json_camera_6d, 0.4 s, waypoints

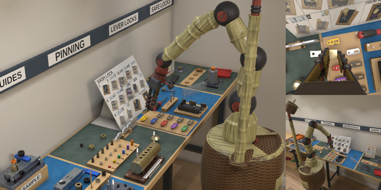R 47 52 2275, -21 81 54, 59 -34 74, 23. Base. Camera 1137, 0 -90 -43
{"arm": {"position": [0.047, 0.052, 2.275], "rotation": [-0.783, -0.472, 0.404, 0.585, -0.341, 0.736], "gripper": 0.023}, "base": [0.000, 0.000, 0.000]}

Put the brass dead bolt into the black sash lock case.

{"arm": {"position": [0.175, 0.026, 2.345], "rotation": [-0.826, -0.445, 0.347, 0.521, -0.367, 0.771], "gripper": 0.015}, "base": [0.000, 0.000, 0.000]}
